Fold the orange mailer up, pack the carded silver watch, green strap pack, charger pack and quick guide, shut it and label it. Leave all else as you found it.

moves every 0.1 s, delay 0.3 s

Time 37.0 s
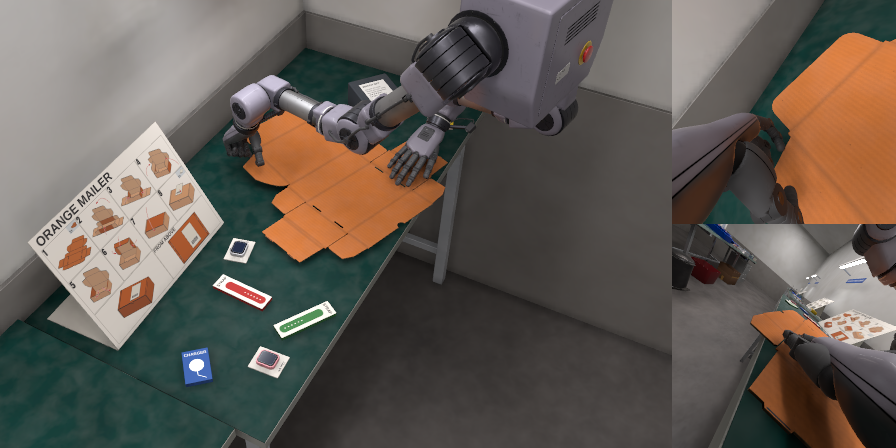C545 R558839633483597481442475423030t555604574i530643597m505654602r480644598l456622586e628768610 L448818625517595475554470421030t516484608i524423609m505456574r489460566l473462560e515748572

R500505499504501496500m500494506 L502484497497504498500
Rr500499501 L503479496496505497500i500501500
R500504499r500499502 L504480494496505497500
Rm500491510 L505477493497508498500
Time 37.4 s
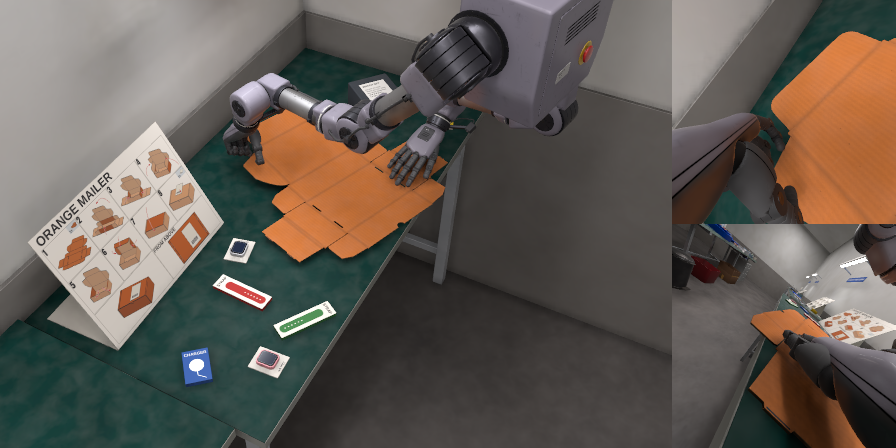C545 R558839634484597482441476423031t555604574i530644596m505655600r480645597l456622586e628768609 L448815625517595473552468421030t516484608i524423609m505456574r489460566l473462560e515748572

R501504499503501496500i500498502r500499502 L508474490497511498500
Rm500490511 L510470486498514499500
Ri500497503m500489512r500498502 L512471484500515499500i500503500
Rm500488512 L514474481502517500500
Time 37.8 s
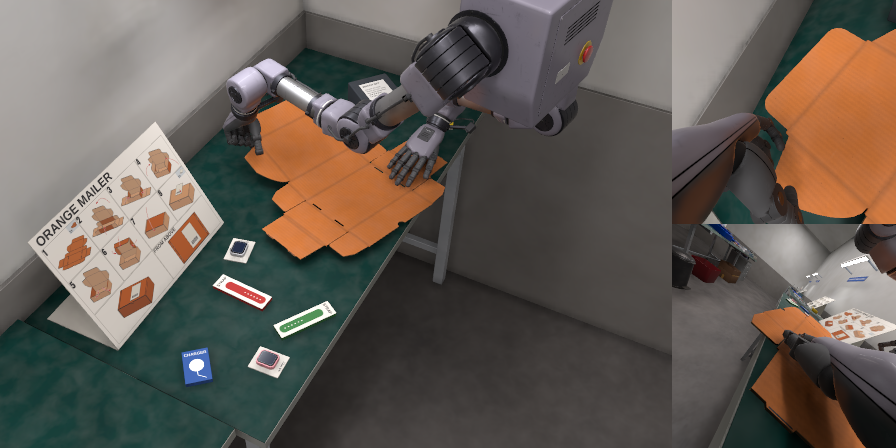C545 R558839634484597482441476423031t555604574i530644595m505656599r480646596l456622586e628768609 L450804622516593467541463417031t516484608i524422610m505456574r489460566l473462560e516749572

Rm500488512 L515480481504518500500i500504500
Ri500497503m500488512 L516484481504519500500
R501504500i500497504 L516487482505519499500i500505499
Rm500488512 L515492484506519499500
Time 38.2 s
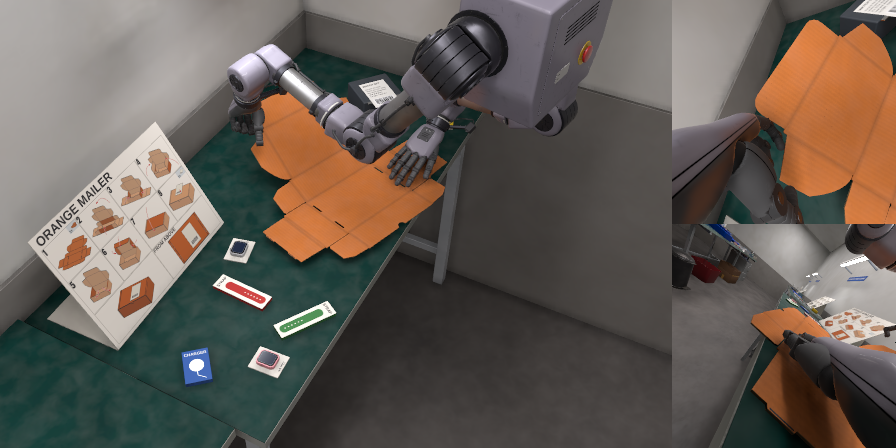C545 R558839633484597482441476423030t555604574i530644596m505655600r480645597l456622586e628768609 L454793615507594468522467408031t516484608i524421610m505456574r489460566l473462560e520754566

L512497486506519499500
Rm500488513 L505506492508517496500
Rm500487513 L499515497509516493500i500499500
L497520499509514491500
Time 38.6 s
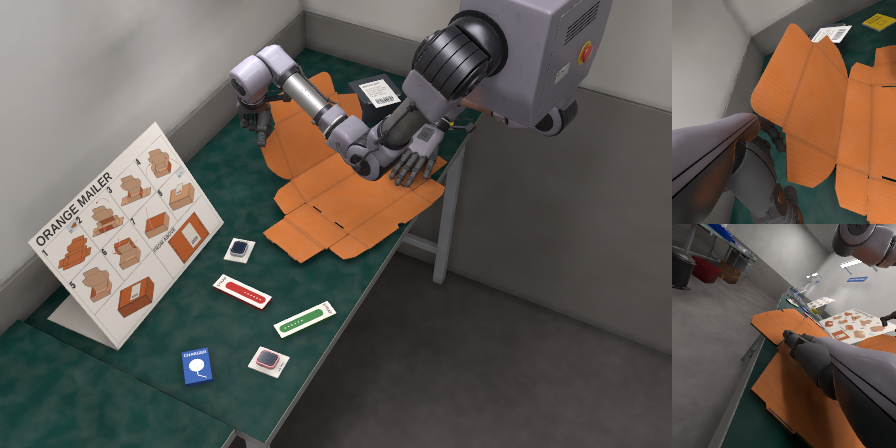C545 R558839633484597482441476423030t555604574i530643597m505654600r480645597l456622586e628768609 L459788608499597476497476403028t516484608i523426609m505456574r489460566l473462560e521758558

Rm500487513 L497522501509514490500i500497501
Rr500499501 L495523501509514491500i500498501
Rm500487513 L496524501509514491500i500498500
L500526502507515491500
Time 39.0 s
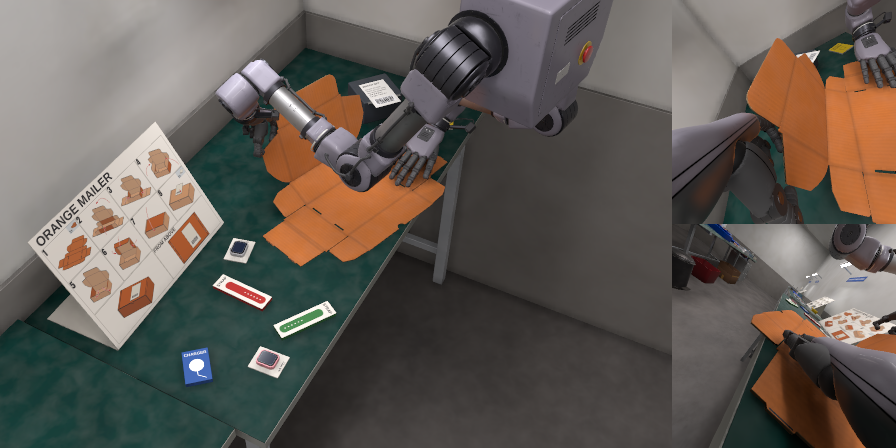C545 R558839633484597482441476423030t555604574i530643597m505654601r480645597l456622586e628768609 L458795608508599488474490404029t516484608i523425609m505456574r489460566l473462560e513757551

Rm500486513 L503529503505516491500i500499500
L506531504504515493500
L509533504503514494500
Rm500486514 L514535505501511497500
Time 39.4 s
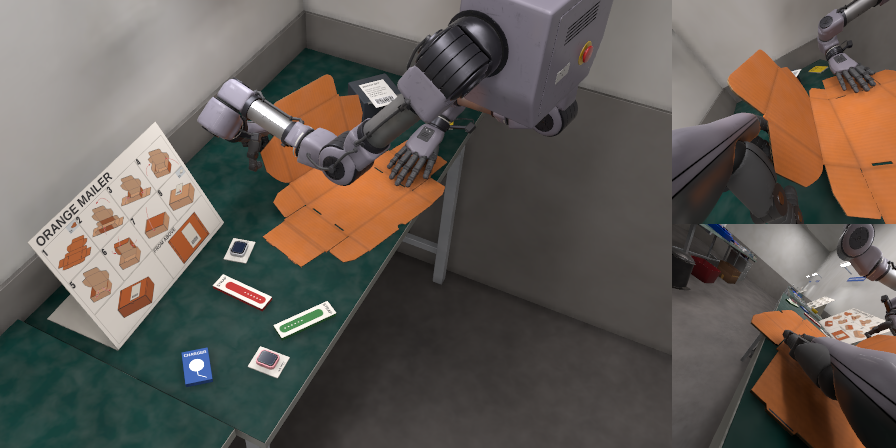C545 R558839633484597482441476423030t555604574i530643597m505654601r480645598l456622586e628768609 L458805610519598495453505412030t516484608i524423609m505456574r489460566l473462560e504750554

L517537505501508500500
L519527500501507502500i500501500
L520512494502506504500
L522499487502504505500t500499500
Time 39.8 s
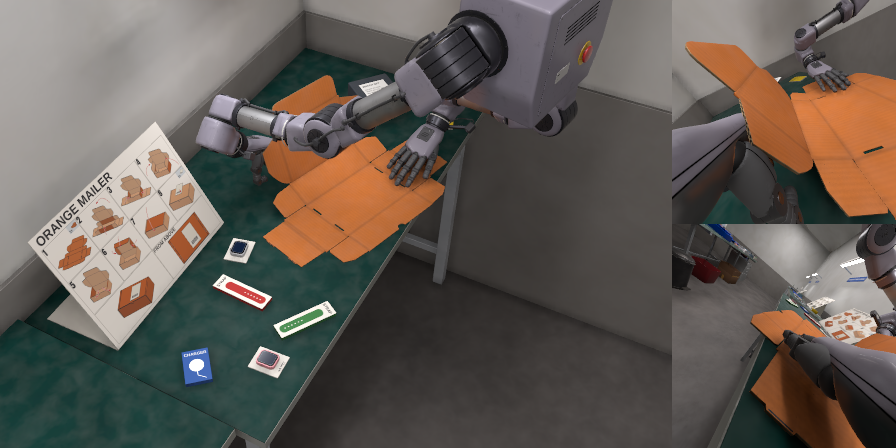C545 R558839633484597482441476423030t555604574i530643597m505654601r480644598l456622586e628768609 L464819612525597494440511421030t516484608i524423610m505456574r489460566l473462560e498741564

L525490482502502504500
Rm500485514 L526488480502500505500
L528492478503500507500
Ri500497502 L531499478503500509500
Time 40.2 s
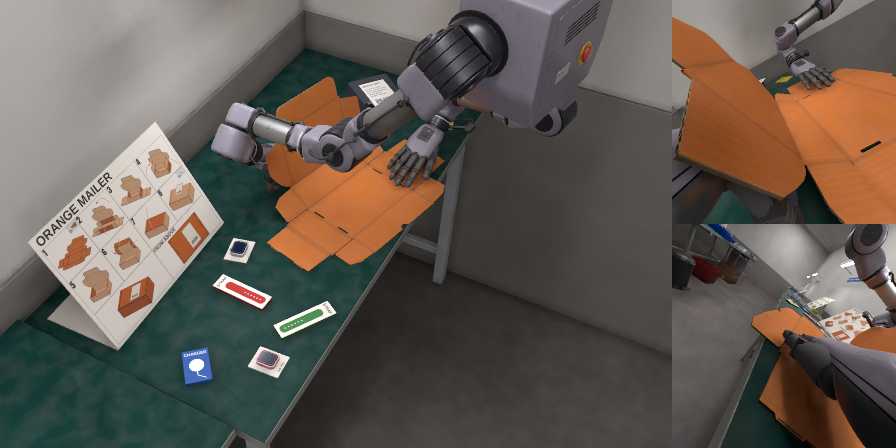C545 R558839633484597482441476423030t555604574i530643597m505654601r480645597l456622586e628768609 L472820607520598495434510426029t516484608i524423610m505456574r489460566l473462560e510754555

Rm500485514 L533504480502501510500i500499500
Rm500484514 L534511484501501509500
L532516489500500507500
Ri500499502m500484515 L522513493499500505500t500501500
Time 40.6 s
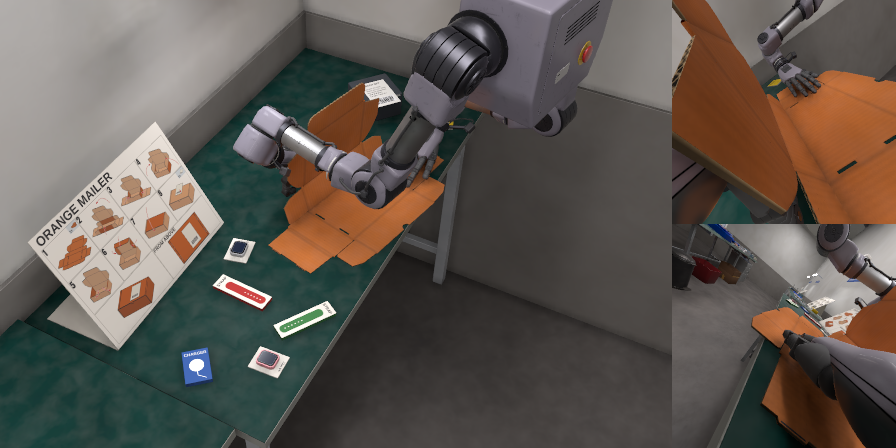C545 R557839633484597482442476423029t555604574i530643597m505654601r480645598l456622586e628768609 L483818599507600500433505426029t516484608i524424609m505456574r489460566l473462560e528764541

Rm500484515 Li500498501
Rm500483516
Ri500497503m500483516 Li500497502
hold
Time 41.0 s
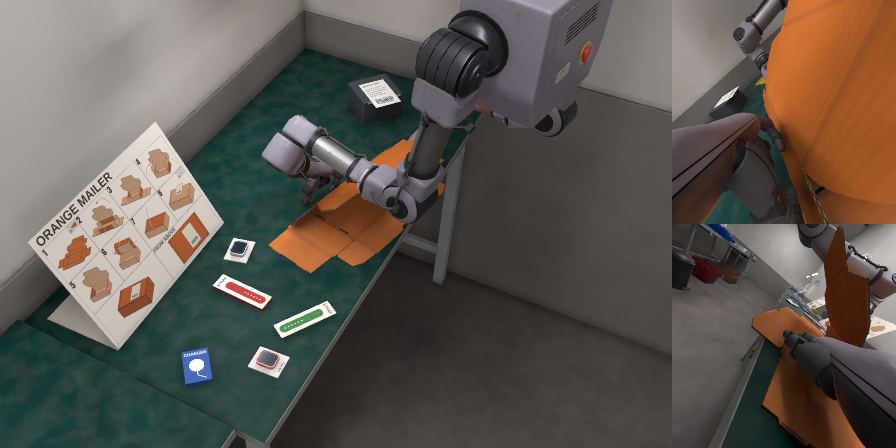C545 R558839633484597482441476423030t555604574i530643596m505654601r480645597l456622586e628768609 L492822596500600500432500426029t516484608i524425609m505456574r489460566l473462560e539767538

Li500497501
Ri499497504 Li500496501
Rm500483516
L502502500
Ri500497503
hold
Li500496502
Ri500498503m500483516
Rr500500501
Rm500482516
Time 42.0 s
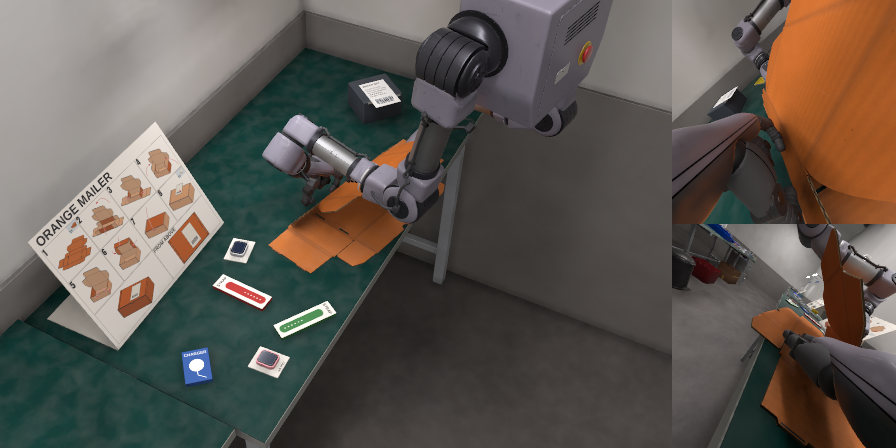C545 R557839633484597482441476423029t555604574i530643597m505654602r480644598l456622586e628768609 L491821596500600500432500426029t516484608i524423609m505456574r489460566l473462560e539767538

Rm500483516
Ri499496503m500482516r500501499
Rr500500499 Li500497501
Ri500498501r500502497
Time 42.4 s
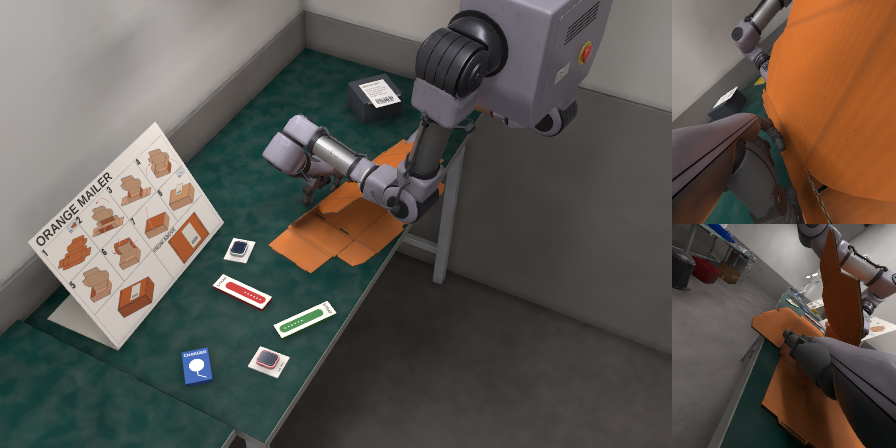C545 R557839633484597482442475423029t555604574i530643598m505654602r480645598l456622586e628768609 L491821596500600500432500426030t516484608i524423610m505456574r489460566l473462560e539767538

Ri500498503r500500499
Ri499497504r500499501
Ri500498503 Li500498500
Ri500498502
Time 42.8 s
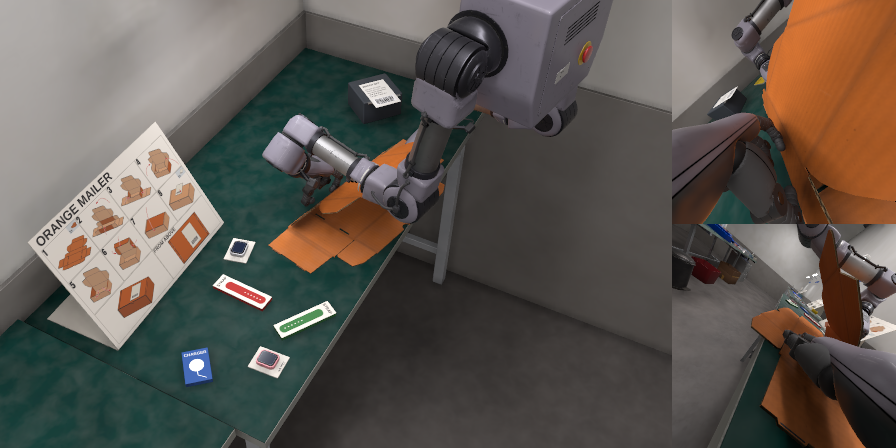C545 R557839633484597482441475423029t555604574i530643597m505654602r480646596l456622586e628768609 L491821596500600500432500426030t516484608i524423610m505456574r489460566l473462560e539767538

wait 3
Ri500499502m500482516
hold
hold
Ri500499501 Li500499501
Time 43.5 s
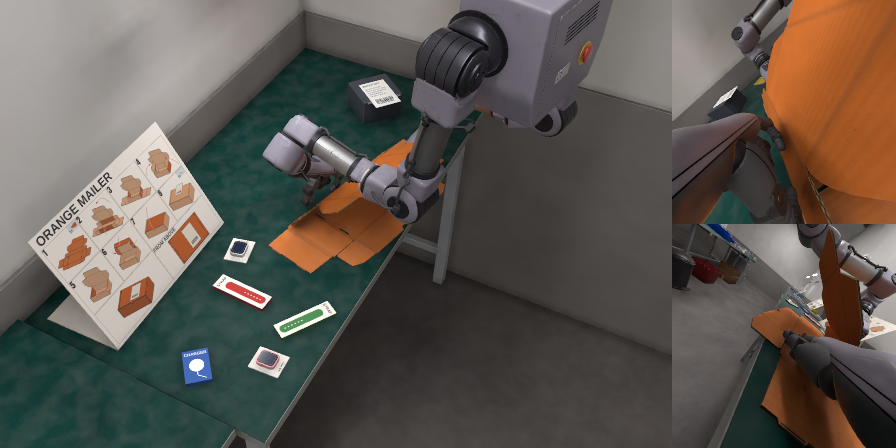C545 R557839633484597482441476423029t555604574i530643597m505654602r480644598l456622586e628768609 L492822596500600500432500426030t516484608i524423610m505456574r489460566l473462560e539767538

hold
Ri500498502
Ri500499500
hold
R502505502504501496500i500500499
Ri500500499 L500501500
Ri500500499 L492498500501500499500
